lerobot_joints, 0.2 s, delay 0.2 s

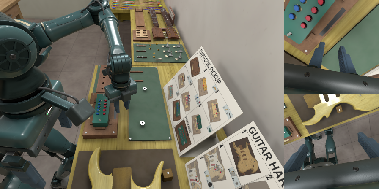R joints 146 48 -112 105 -50 102 -126, 364 -220 1163, 0 0 -100, 0 -100 0, 110. L joints 109 31 -110 105 -76 77 16, 435 106 932, 0 0 -100, 80 60 0, 31. Torso joints 344. Base. Camera 525 -386 1471, -2 73 -68, 100 7 5
{"right_j1.pos": 145.5, "right_j2.pos": 48.0, "right_j3.pos": -111.7, "right_j4.pos": 105.1, "right_j5.pos": -50.2, "right_j6.pos": 101.8, "right_j7.pos": -125.8, "right_grip.pos": 100, "left_j1.pos": 109.3, "left_j2.pos": 31.1, "left_j3.pos": -109.8, "left_j4.pos": 104.6, "left_j5.pos": -76.1, "left_j6.pos": 77.0, "left_j7.pos": 16.2, "left_grip.pos": 28, "t1.pos": 343.8, "forward.pos": 0.0, "left.pos": 0.0, "turn_left.pos": 0.0}

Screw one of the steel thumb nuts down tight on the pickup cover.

{"right_j1.pos": 145.5, "right_j2.pos": 48.0, "right_j3.pos": -111.7, "right_j4.pos": 105.1, "right_j5.pos": -50.2, "right_j6.pos": 101.8, "right_j7.pos": -125.8, "right_grip.pos": 100, "left_j1.pos": 105.2, "left_j2.pos": 20.5, "left_j3.pos": -112.7, "left_j4.pos": 82.2, "left_j5.pos": -73.5, "left_j6.pos": 75.6, "left_j7.pos": 37.3, "left_grip.pos": 28, "t1.pos": 344.1, "forward.pos": -0.1, "left.pos": 0.1, "turn_left.pos": 0.0}
